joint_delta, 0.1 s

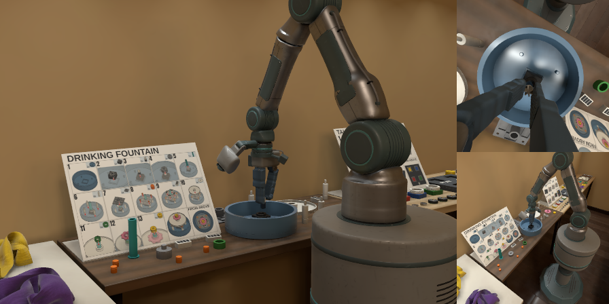R joints 6 24 128 2 28 -8, 444 -39 98, 0 2 -100, 0 100 2, 15. Torso joints 180. Base. Camera -619 1073 470, 73 -67 -14, -68 -74 -1

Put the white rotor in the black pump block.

R496515499514484491497 B500500500
